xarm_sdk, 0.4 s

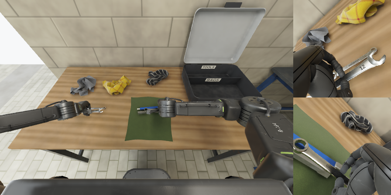R 464 -77 57, 0 0 -100, 100 -3 0, 3, tips 15 27 90, 15 49 92, 5 37 56, -8 35 50, -18 34 45. L 458 343 47, 0 0 -100, -98 -20 0, 1, tips 15 -28 91, 16 -46 92, 5 -38 53, -8 -36 47, -18 -35 43. Base. Head 0 52. Camera 129 1 611, 61 0 -79, 0 -100 0
right.set_servo_cartesian([464.4, -77.2, 57.1, 179.9, 0.1, 88.1])
right.set_gripper_position(31)
right.move_thumb(14.6, 27.3, 90.3)
right.move_index(15.5, 48.6, 91.6)
right.move_middle(5.1, 37.2, 55.9)
right.move_ring(-8.1, 35.4, 49.6)
right.move_little(-18.2, 33.8, 45.0)
left.set_servo_cartesian([457.9, 343.5, 47.3, -180.0, -0.2, -78.3])
left.set_gripper_position(14)
left.move_thumb(15.0, -27.9, 91.0)
left.move_index(16.2, -46.3, 91.6)
left.move_middle(5.5, -37.5, 52.9)
left.move_ring(-8.4, -36.0, 46.8)
left.move_little(-18.5, -34.9, 42.7)
base.move(0.0, 0.0, 0.0)
head.move(0.0, 52.0)

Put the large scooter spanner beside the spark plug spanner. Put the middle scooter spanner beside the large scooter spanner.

right.set_servo_cartesian([487.8, -22.0, 43.8, 180.0, 0.1, 89.3])
right.set_gripper_position(0)
right.move_thumb(14.8, 30.9, 88.9)
right.move_index(16.3, 45.0, 89.3)
right.move_middle(5.1, 37.2, 56.0)
right.move_little(-18.0, 33.7, 45.1)
left.set_servo_cartesian([456.1, 292.3, 47.9, -180.0, -0.2, -81.3])
left.set_gripper_position(0)
left.move_thumb(16.0, -36.3, 86.1)
left.move_index(16.4, -41.1, 89.2)
left.move_middle(5.5, -37.7, 53.3)
left.move_ring(-8.5, -36.1, 46.5)
left.move_little(-17.9, -35.0, 43.3)
